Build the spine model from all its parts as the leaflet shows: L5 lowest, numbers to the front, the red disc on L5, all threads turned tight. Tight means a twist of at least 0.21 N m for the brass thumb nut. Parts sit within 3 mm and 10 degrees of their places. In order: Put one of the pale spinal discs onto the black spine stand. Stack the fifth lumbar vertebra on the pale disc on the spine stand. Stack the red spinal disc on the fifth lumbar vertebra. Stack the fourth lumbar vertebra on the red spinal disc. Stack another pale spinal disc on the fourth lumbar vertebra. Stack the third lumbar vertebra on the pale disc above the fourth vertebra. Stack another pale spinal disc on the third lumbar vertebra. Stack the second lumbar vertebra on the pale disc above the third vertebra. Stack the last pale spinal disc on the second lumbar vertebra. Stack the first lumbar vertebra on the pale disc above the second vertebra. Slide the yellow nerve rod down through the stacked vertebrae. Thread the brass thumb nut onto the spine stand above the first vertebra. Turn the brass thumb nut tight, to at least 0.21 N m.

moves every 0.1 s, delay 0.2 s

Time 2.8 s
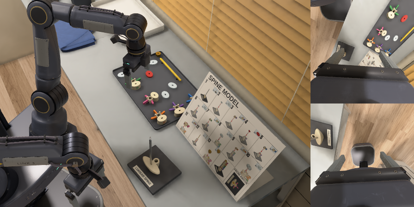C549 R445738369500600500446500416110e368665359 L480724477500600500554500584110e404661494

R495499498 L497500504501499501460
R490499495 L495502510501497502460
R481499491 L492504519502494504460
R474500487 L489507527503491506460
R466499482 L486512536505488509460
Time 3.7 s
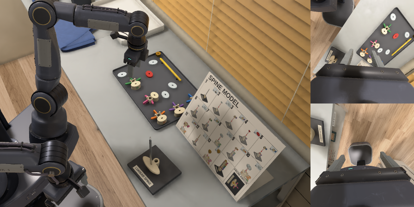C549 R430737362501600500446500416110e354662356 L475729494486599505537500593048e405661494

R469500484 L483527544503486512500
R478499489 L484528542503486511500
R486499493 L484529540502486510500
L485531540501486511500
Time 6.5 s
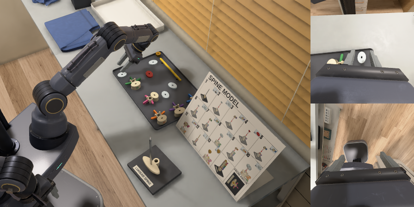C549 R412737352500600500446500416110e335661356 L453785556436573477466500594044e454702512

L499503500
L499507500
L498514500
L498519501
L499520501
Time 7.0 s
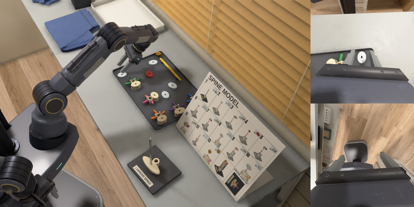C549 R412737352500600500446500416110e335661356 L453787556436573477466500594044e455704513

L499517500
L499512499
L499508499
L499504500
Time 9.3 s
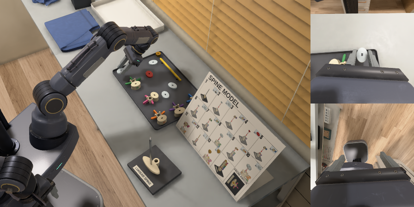C549 R412737352500600500446500416110e335661356 L453783549438573473460500592034e453697509

L504466453499486500500
L505467452499486500500
L506467451499486500500
L506468451500485500500
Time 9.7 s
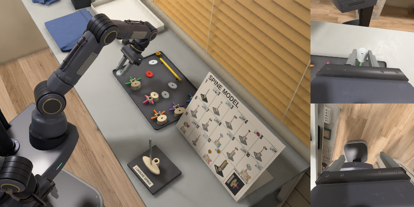C549 R412737352500600500446500416110e335661356 L455770532443574463445500584034e448687503

L507469451499485500500
L509470450499485500500
L510471450499485501500
L511471450500484500500
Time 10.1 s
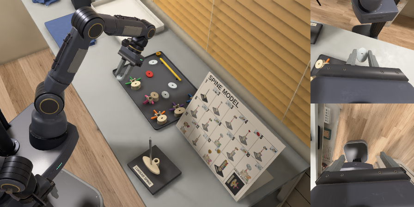C549 R412737352500600500446500416110e335661356 L459756509454574451427500569034e435672494

L512472450500483500500
L513473449499483500500
L515475449499483500500
L516476449499482500500
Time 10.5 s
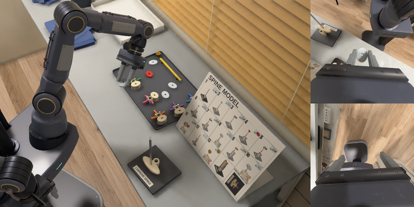C549 R412737352500600500446500416110e335661356 L464745488466574442413500550034e422665491

L517478450500482500500
L518479449500481499500
L519480447499480499500
L520482448499479499500
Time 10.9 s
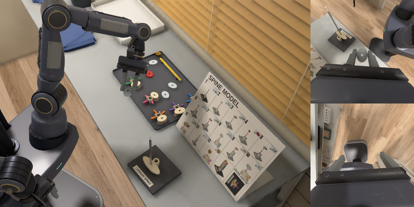C549 R412737352500600500446500416110e335661356 L471736466482574435404499526034e411662492

L523484448500478499500
L524487449500477499500
L524491450500477500500
L524494450500476499500
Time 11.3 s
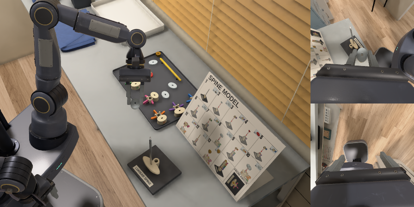C549 R412737352500600500446500416110e335661356 L479730447500574432400500500034e406661494

L525499451500474499500
L525503451500473499500
L523505457499475499500
L519505465499479499500
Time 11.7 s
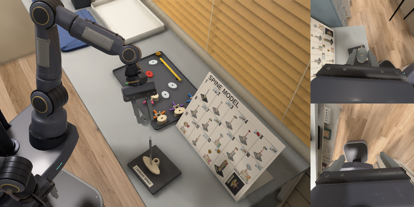C549 R412737352500600500446500416110e335661356 L491729423526574438408500460034e408661493

L514504474500484499500
L508503484500490499500
L504501492500495499500
L502501497500497499500
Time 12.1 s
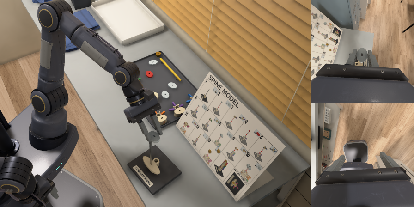C549 R412737352500600500446500416110e335661356 L497731412541574446420500440034e415661489

hold
hold
L499499500
hold
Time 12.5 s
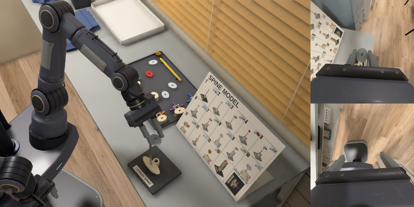C549 R412737352500600500446500416110e335661356 L497731411543573447422501438034e415662488

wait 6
L496500504
L493501509
L490502514
L488502516
L490504512
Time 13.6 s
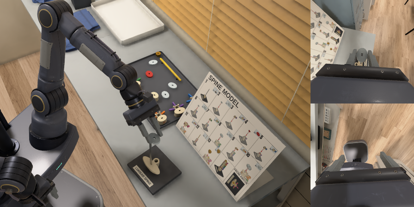C549 R412737352500600500446500416110e335661356 L495732414543573447422501438034e412661490

L494505507500500501500
L498506503
L499506502
L499506501
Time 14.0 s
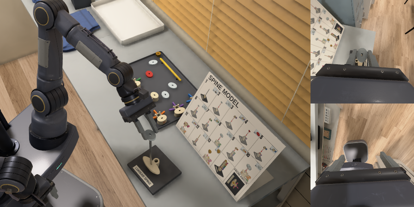C549 R412737352500600500446500416110e335661356 L493734417542574447422500438034e410661492

L499506500
L499509500
L499512500
L499515501
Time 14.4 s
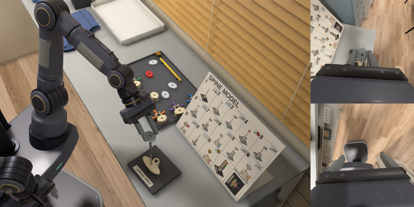C549 R411737352500600500446500416110e335661356 L493737417542574447422500438034e411661492

L499517501
L498523501
L499529500
L499535500
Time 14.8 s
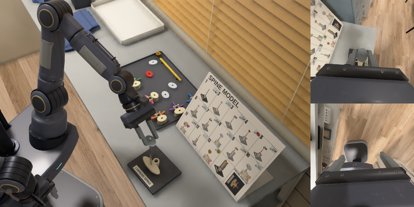C549 R411737352500600500446500416110e335661356 L493745417542574447422500438034e415662489

L499538500
L499539500
L499539501
L499540501
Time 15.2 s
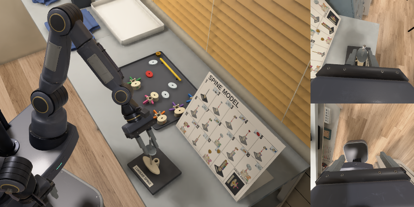C549 R412737352500600500446500416110e335661356 L493759417542574447422500438034e422663487

L499538501
L499529500
L499521500
L499515501
